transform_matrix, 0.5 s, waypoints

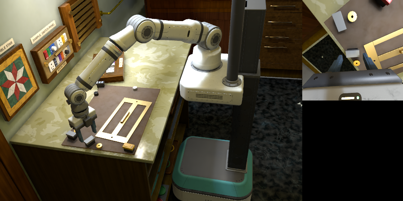R 512 540 67, 1 0 -100, -46 -89 0, 62. Base. Camera -88 1347 940, 27 -75 -60, -96 -26 -9
matrix: 0.889 -0.458 0.005 0.512 -0.458 -0.889 0.002 0.540 0.004 -0.004 -1.000 0.067; gripper: 0.062
base: 0.000 0.000 0.000

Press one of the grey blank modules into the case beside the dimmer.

matrix: 0.885 -0.466 0.013 0.513 -0.466 -0.885 -0.001 0.539 0.012 -0.005 -1.000 0.044; gripper: 0.022
